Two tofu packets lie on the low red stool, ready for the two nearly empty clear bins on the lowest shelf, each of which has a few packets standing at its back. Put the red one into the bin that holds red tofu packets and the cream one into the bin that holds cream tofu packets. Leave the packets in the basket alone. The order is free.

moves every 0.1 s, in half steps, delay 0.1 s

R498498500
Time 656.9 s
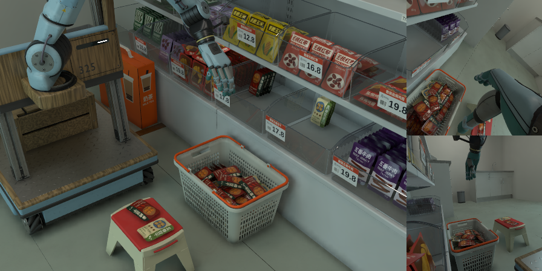C533 R516682612500600500560500420096t515488623i521606624m504606625r487607622l472604602e431564616

R493510493t500503501i500497501m500496500r500496500l500497501
R485528480t500507501i500493501m500493500r500493500l500495503
R474552459t500510501i500490501m500490500r500490500l500493504
R464572442t500511500i500489500m500489500r500490500l500494503
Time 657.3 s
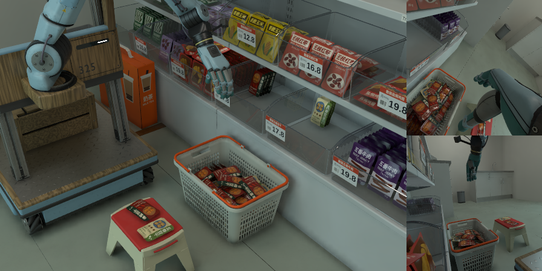C533 R515687609500600500560500420089t515495624i521598626m504600625r488600622l472600605e432565615

R454586430t500508500m500495500r500494500
R447592422t500509501i500496500m500497500r500494500l501495502
R444592419t500502500i500499500m500499500r500499500l500502499
R444590415t500502500i500498500m500496500r500497500l501500500
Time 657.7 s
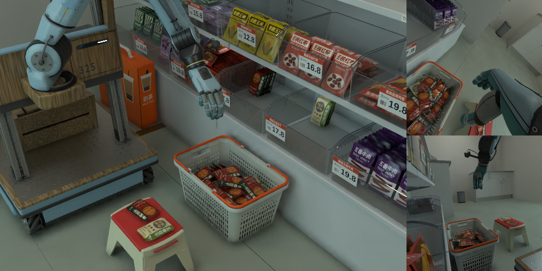C533 R506702596500600500560500420073t515505625i521591625m504594625r488592622l472594607e439569612

R444588413t500510500i500494500m500497500r500498500l500498501
R442586413t499500500i500499500m500499500r500499500l500496502
R441584411t500502500i500498500m500499500r500499500
R441582411t500495500i500502500
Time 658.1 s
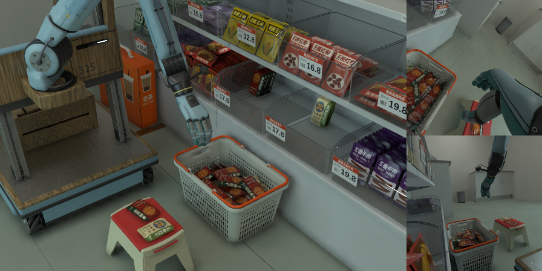C533 R495719579500600500560500420067t515507625i521588625m504591625r488590622l472592608e447576602

R441580409500500498500
R441580409m500499500
R441578407
R441578407
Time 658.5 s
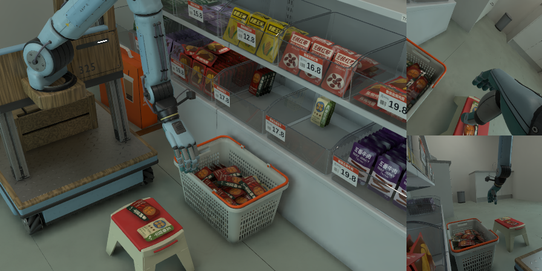C533 R485733563500600500560500420070t515505625i521589625m504590625r488590622l472592608e453586584

R441578407
R439578407
R441578409
R441574411
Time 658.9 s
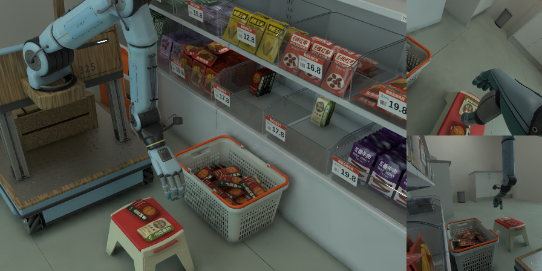C533 R477746549500600500560500420070t515505625i521589625m504590625r488590622l472592608e453599564

R451566424
R462552441
R477534465
R487516482
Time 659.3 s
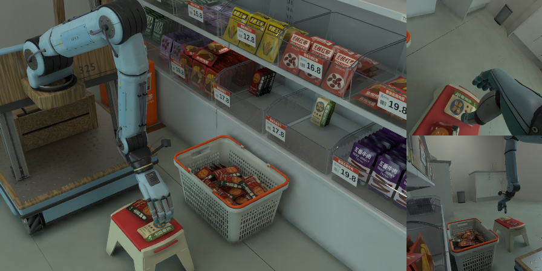C533 R469756538500600500560500420070t515505625i521589625m504590625r488590622l472592608e451610551

hold
R498498498498500500500
hold
hold
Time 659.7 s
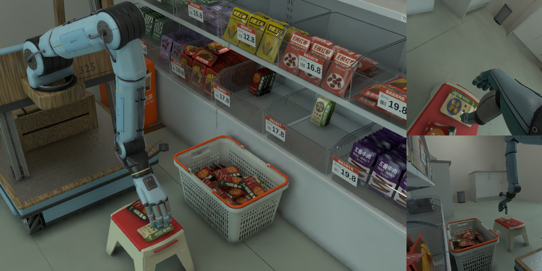C533 R469756537500600499560499420070t515505625i521589625m504590625r488590622l472592608e450610551

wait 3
R502496502
hold
hold
R500496502
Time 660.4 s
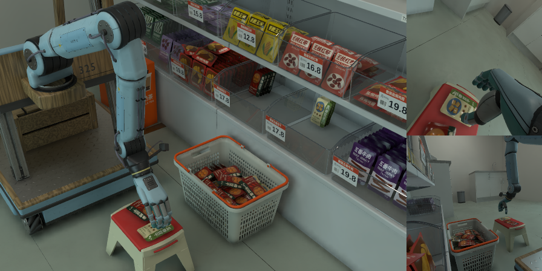C533 R469756537500600499560499420070t515505625i521589625m504590625r488590622l472592608e451610551

hold
hold
R500520498
R499542494
R499562494
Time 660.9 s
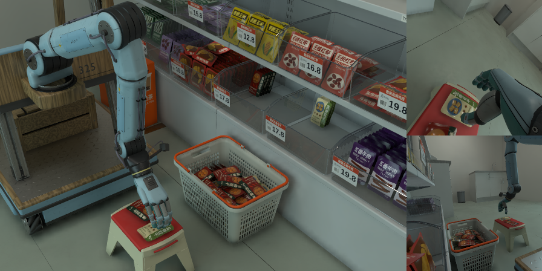C533 R469759537500600500560500420070t515505625i521589625m504590625r488590622l472592608e452613550

R501566494
R500558498
R500544500
R500524500
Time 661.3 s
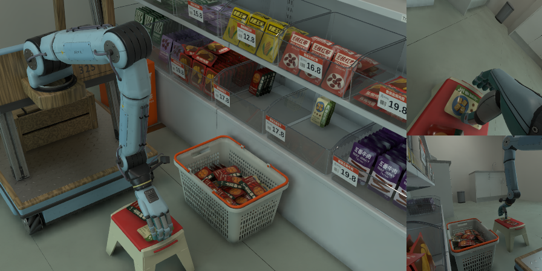C533 R469770536500600499560499420070t515505625i521589625m504590625r488590622l472592608e454624547

hold
hold
Ri500498500m500498500r500498500l500498501
R498500502t501503500i500495500m500495500r500495500l500495501
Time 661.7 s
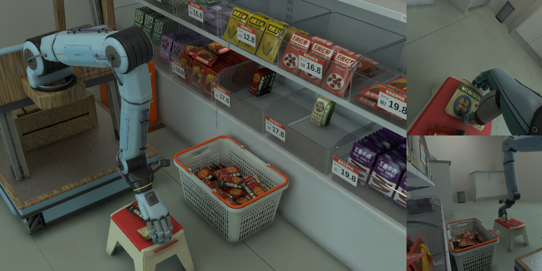C533 R469771536500600500560500420070t514504625i521589625m504589625r488590622l472592608e455625546

Rm500495500
Rt501503500i500495500m500495500r500495500l500495500
Rt501504500i500495500m500495500r500495500l500496500
Rt501504500i500495500m500495500r500495500l500496500
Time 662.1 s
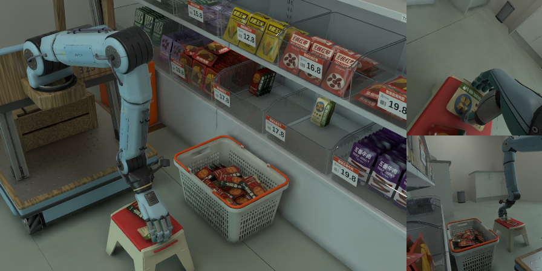C533 R469771536500600500560500420061t514507624i521583625m504583625r488584622l472585609e455625546

Rt501504500i500495500m500495500r500495500l500495500
Rt501504500i500495500m500495500r500495500
Rt501505500i500495500m500495500r500495500l500496500
Rt500505500i500495500m500495500r500495500l500495500
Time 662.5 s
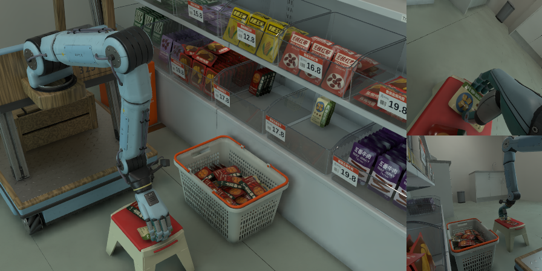C533 R469771536500600500560500420052t515510624i521577625m504577625r488577622l472579609e455625547

Rt500505500i500495500m500495500r500495500
Rt500506500i500495500m500495500r500495500l500495500
Ri500495500m500495500r500495500l500495500
Rt500506500i500495500m500495500r500495500l500495500
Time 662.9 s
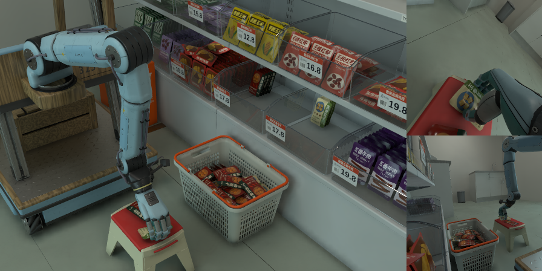C533 R469771536500600500560500420041t515514624i521570626m504570625r488571622l472572609e455625547

Rt500506500i500495500m500495500r500495500l500495500
Ri500494500m500495500r500495500l500495500
Rt500506500i500494500m500495500r500495500l500495500
Rt500506500i500494500m500495500r500495500l501494500
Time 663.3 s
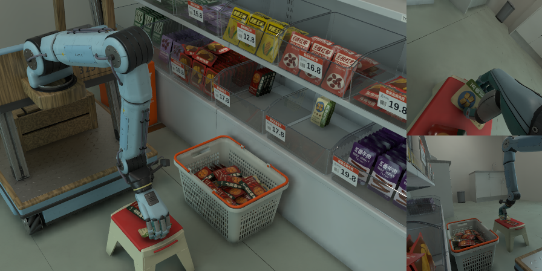C533 R469771536500600500560500420033t514517624i521565626m504565625r488565622l472568609e455625547

Rt501506500i500494500m500495500r500495500l501494500
Rt501507500i500494500m500495500r500495500l501494500
Rt501507500i500495500m500495500r500495500l500495500
Rt501507500
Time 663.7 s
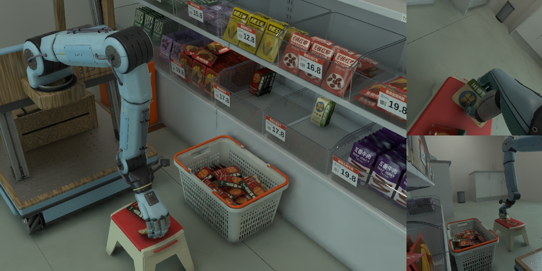C533 R469771536500600500560500420022t515522625i521558626m504559626r488559622l473561609e455625547

Rt500507500
Rt500508500
Rt500508500
Rt500508500
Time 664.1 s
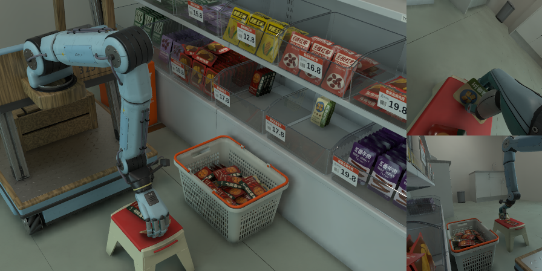C533 R469771536500600500560500420013t514529625i521557626m504557625r488557622l472559609e455625547

Rt501508500
Rt501505499i500496499m500499500r500498500l500498500
Rt501509497i500493498m500496499r500494500l500494500
Rt501511496i500491497m500495498r500491500l500492500
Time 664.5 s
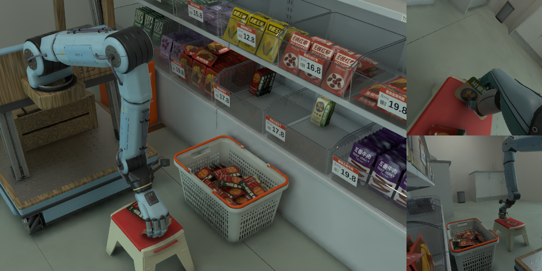C533 R469771536500600500560500420006t515534624i521555626m504556625r488555622l472557610e455625547

Rt501509497i500494498m500496499r500493500
hold
hold
R505478503500498498500
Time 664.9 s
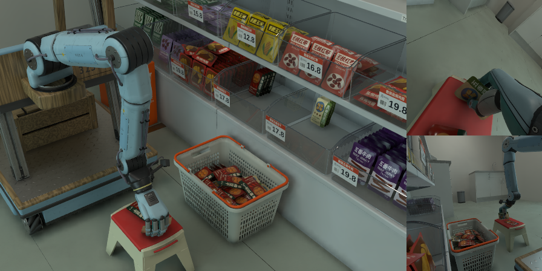C533 R469771536500600499560499420001t515537623i522553625m504552625r488549622l472551609e455625546

R513456508498496498500t501505499i499496499
R533428520495488495500t501504499i499497499m500501500
R551412531491480493500t501503499l500499500
R568404543488474489500t500503499i500497499
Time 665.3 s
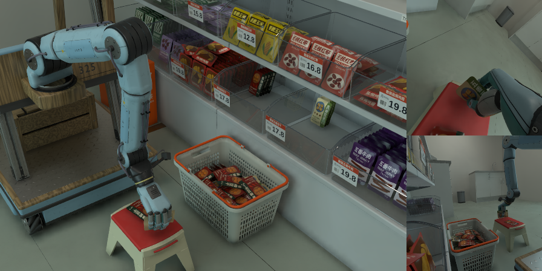C533 R474761539503600497564496424002t515536624i521554625m504553625r488549622l472551609e454616551

R579406550488470487500t500502500
R586412555488466487500i500498500
R590414554488466486500
R592418556488464486500t501503499
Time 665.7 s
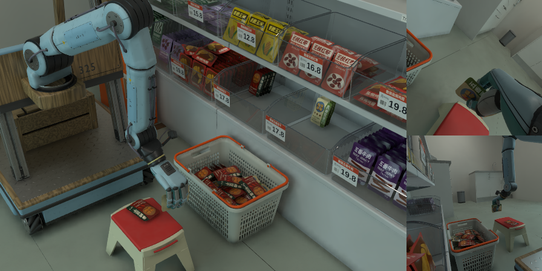C533 R488746547511599491577486438005t515534625i521554626m504554625r488549622l472550609e455604561

R593420558490464483500m500499500r500498500
R595424558490464483500l500499500
R595426560492464483500
R597428557492466483500t500502500
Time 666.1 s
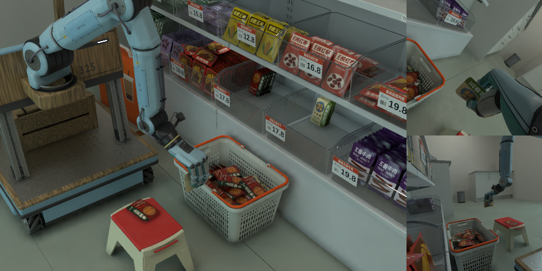C533 R507731558524597489587474459005t515534624i521554626m504553625r488547622l472549609e454596569

R597430559493466481500
R599432559493466481500
R599436559495464480500
R601436561495464480500
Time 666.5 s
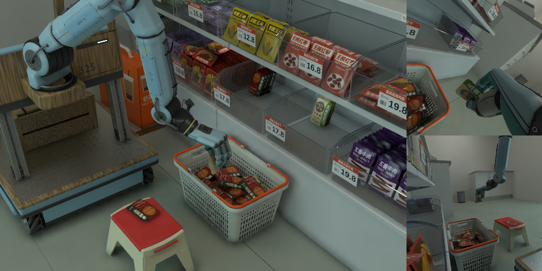C533 R522722567534593491590464476005t515533625i521554626m504553625r488547622l472549609e453592573

R603438559497466480500
R603440561498466482500
R603442559500468482500
R603444561500468482500
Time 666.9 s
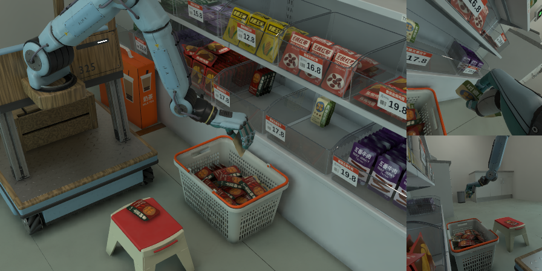C533 R543710579547588498588453497005t515533625i521554626m504553625r488547622l472549609e453592574

R605448560502470482500
R603452561500472484500
R599456557502476486500
R581466547501482490500
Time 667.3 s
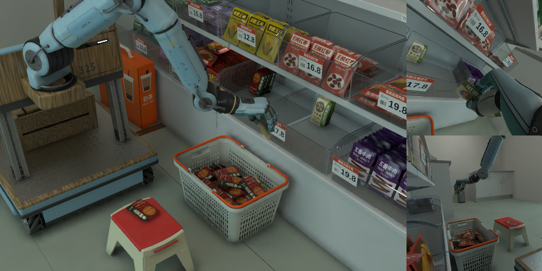C533 R561702589554584507583446511005t515533625i521554626m504553625r488547622l472549609e456596574

R561476534501488492500
R533486520501492496500
R513494508
R502496502
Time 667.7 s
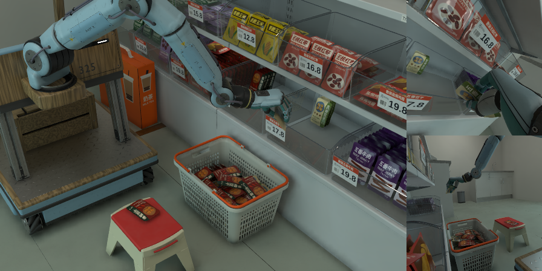C533 R567700592555583510581444514005t515533625i521554626m504553625r488547622l472549609e458598574

hold
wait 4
R498496498
hold
hold
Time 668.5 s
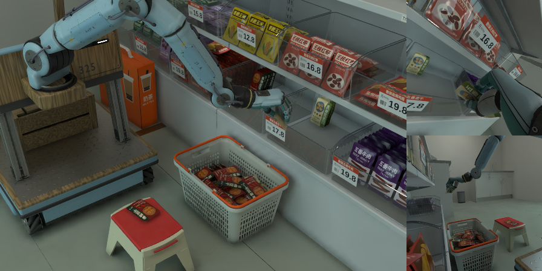C533 R567700592556583510581444514005t515533625i521554626m504553625r488547622l472549609e458599573

R498498500
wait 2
R516500516
R536504529
R555512545
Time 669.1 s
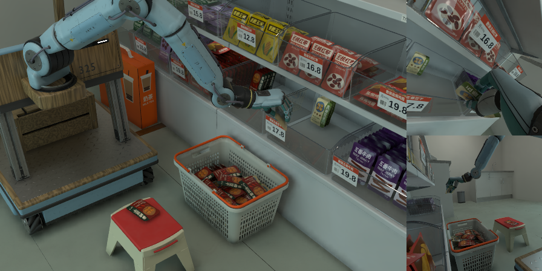C533 R569701595556583510581444514005t515533625i521554626m504553625r488547622l472549609e460600575

R563520550
R568530553
R566538552
R563544550
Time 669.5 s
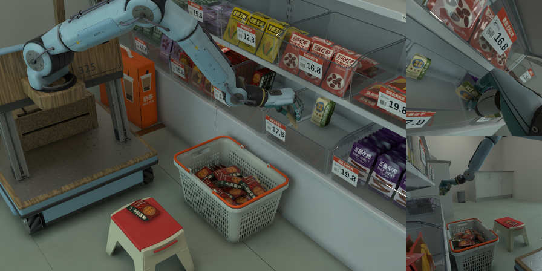C533 R581706603555583510582444514005t515533625i521554626m504553625r488547622l472549609e468608580

R561548546
R559554546498500500500
R557556545498502502500
R556558543497500508500
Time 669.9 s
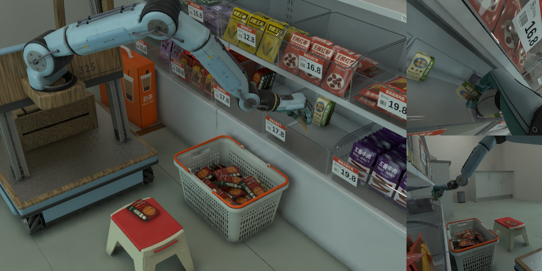C533 R591715611555583510582444514005t515533625i521554626m504553625r488547622l472549609e476619587

R554560539498500514500
R545558530495500525500
R534552524494500533500
R522542515491500540500
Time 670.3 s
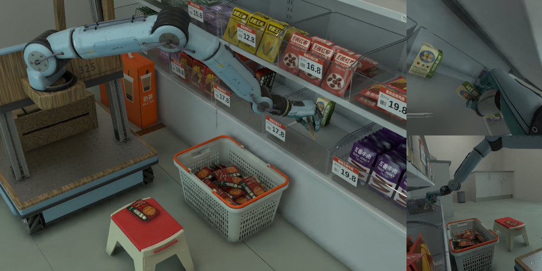C533 R599726617544590508588456515005t515533625i521554626m504553625r488547622l472549609e481630594

R513538506492502542500
R506536503492502544500
R504540499492502542500
R504544501493500539500
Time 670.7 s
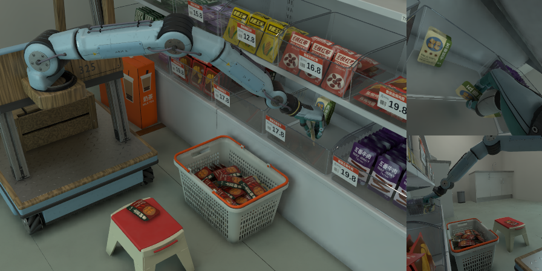C533 R600734617520598503597480516005t515533625i521554626m504553625r488547622l472549609e484638598

R504548501494500533500
R502544502495500523500
R503534504498500514500
R505518503t500497500i500506501m500508502r499508501l497508502
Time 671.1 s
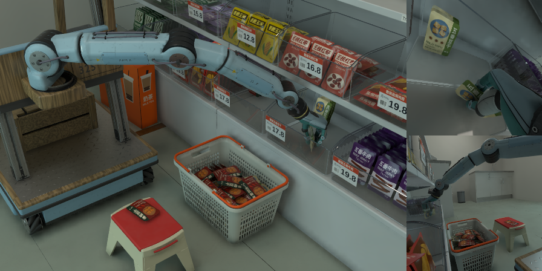C533 R600742618504600500599496517005t515533625i521554626m504553625r488547622l472549609e486650602

R506508501t500485500i500514501m500516501r499525501l497521503
Rt500478500i500528500m500525501r499533500l500533500
Rt500480499i500524499m500519499r500525499l502527499
Rm500513499r502511499
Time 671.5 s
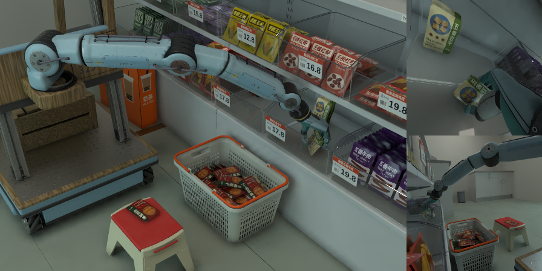C533 R601743618502600501599498517047t515514625i521578627m504575626r486577623l470579611e486653603

Ri500507499m500509499r501508499l502508498
hold
hold
hold
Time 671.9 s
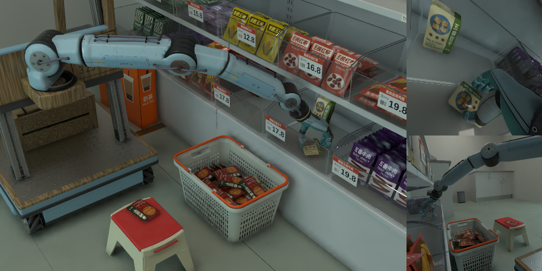C533 R601743618502600501599498517060t515509624i521584626m504584625r487585622l472586609e486653603

R496474499501500492500
R492452497502500482500
R489436495504500471500
R490440499507500463500
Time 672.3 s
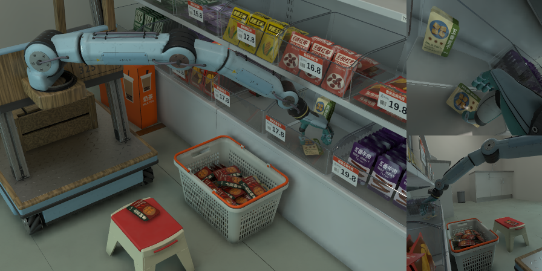C533 R601738617511599502598489517060t515509624i521585626m504584625r487585622l472587609e485643600

R494448501508500458500
R497454505508500456500
R496456503508500456500
R494458503508500456500
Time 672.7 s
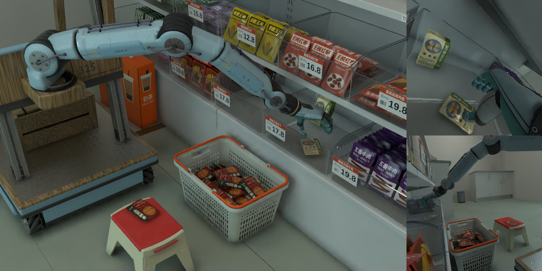C533 R601728618538592506591461515060t515509624i521585626m504584625r487585622l472587609e483633597

R490452497508500456500
R481446491506500459500
R467438478506500467500
R456436472505500475500
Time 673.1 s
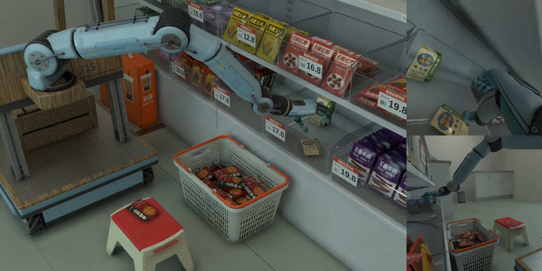C533 R599720617556582509581443514060t515509624i521585626m504584625r487585622l472587609e480628592

R446442463
R442446460501498492500
R439450454
R437456452
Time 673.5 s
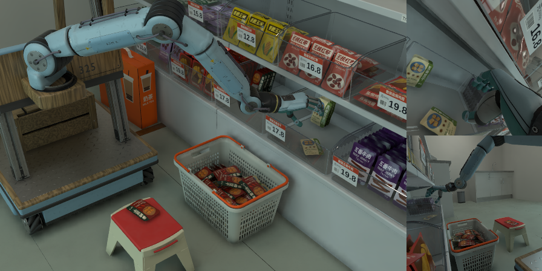C533 R590711610562578510577437513060t515509624i521585626m504584625r487585622l472587609e475618586

R433462451
R428466447
R421472442
R413476437
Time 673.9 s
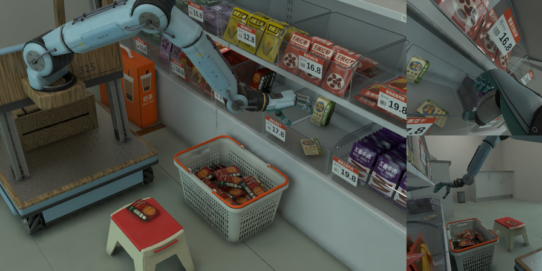C533 R576705599562578510577437514060t515509624i521585626m504584625r487585622l472587609e467608579

R402490433501496506500
R394502434499490510500t500499500i500501500m500501500r500501500l500501500
R389518441496484517500t500495500i500504500m500505500r500504500l501502500
R384528447495478521500l501502500
